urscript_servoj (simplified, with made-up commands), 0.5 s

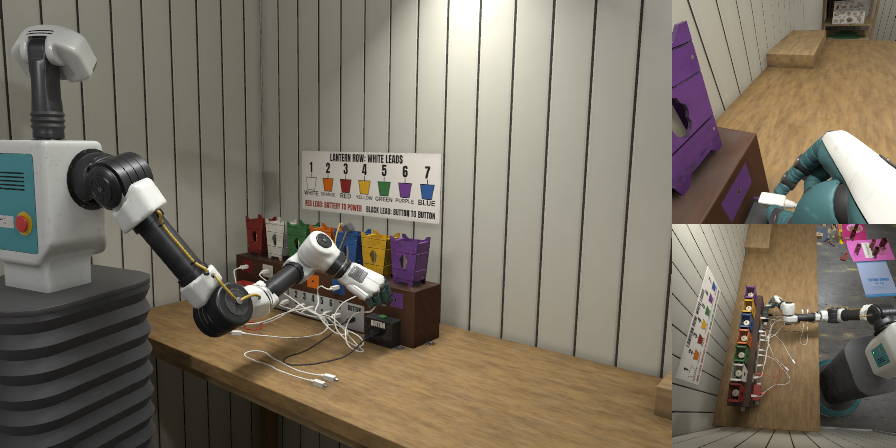R joints 15 31 88 -16 -78 118, 505 -554 123, 62 -17 -77, -27 -96 0, 1, tips 16 35 124, 16 58 125, 7 45 63, -10 43 56, -22 41 51. Torso joints 415. Base. Camera -845 -1107 530, 88 45 -14, 46 -89 0
servoj([0.2544, 0.5409, 1.5424, -0.2768, -1.3692, 2.0562])
rq_move(252)
set_thumb([0.016, 0.035, 0.124])
set_index([0.016, 0.058, 0.125])
set_middle([0.007, 0.045, 0.063])
set_ring([-0.010, 0.043, 0.056])
set_little([-0.022, 0.041, 0.051])
set_torso([0.415])
set_base([0.000, 0.000, 0.0000])

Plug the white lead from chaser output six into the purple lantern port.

servoj([0.2622, 0.5392, 1.5323, -0.2793, -1.3637, 2.0556])
rq_move(254)
set_thumb([0.017, 0.043, 0.121])
set_index([0.017, 0.049, 0.122])
set_little([-0.021, 0.041, 0.052])
set_base([0.000, 0.000, 0.0004])
